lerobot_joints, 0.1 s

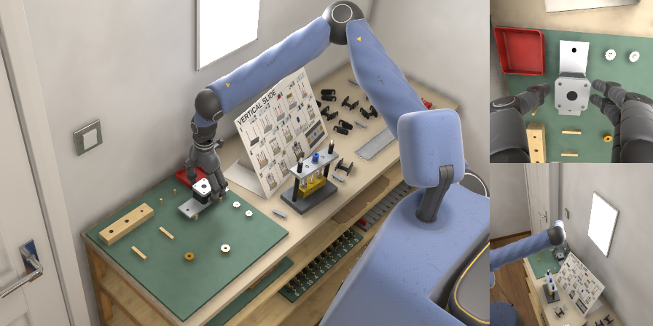R joints 116 18 -125 102 -60 19 -10, 760 -44 936, -1 0 -100, -100 -1 1, 73, tips 0 -49 177, 15 47 178, -15 47 178. Torso joints 664. Base. Camera -219 916 2334, 47 -56 -68, -73 -69 6
{"j1.pos": 115.9, "j2.pos": 18.4, "j3.pos": -125.0, "j4.pos": 102.2, "j5.pos": -59.6, "j6.pos": 18.8, "j7.pos": -9.6, "grip.pos": 48, "thumb_x.pos": 0.0, "thumb_y.pos": -48.9, "thumb_z.pos": 176.9, "index_x.pos": 15.2, "index_y.pos": 46.8, "index_z.pos": 177.9, "middle_x.pos": -15.2, "middle_y.pos": 47.1, "middle_z.pos": 178.1, "t1.pos": 663.7, "forward.pos": 0.0, "left.pos": 0.0, "turn_left.pos": 0.0}

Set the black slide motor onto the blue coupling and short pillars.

{"j1.pos": 115.8, "j2.pos": 18.3, "j3.pos": -125.0, "j4.pos": 102.1, "j5.pos": -59.6, "j6.pos": 18.9, "j7.pos": -9.7, "grip.pos": 48, "thumb_x.pos": 0.0, "thumb_y.pos": -47.0, "thumb_z.pos": 176.9, "index_x.pos": 15.2, "index_y.pos": 45.0, "index_z.pos": 177.9, "middle_x.pos": -15.2, "middle_y.pos": 45.3, "middle_z.pos": 178.1, "t1.pos": 663.7, "forward.pos": 0.0, "left.pos": 0.0, "turn_left.pos": 0.0}
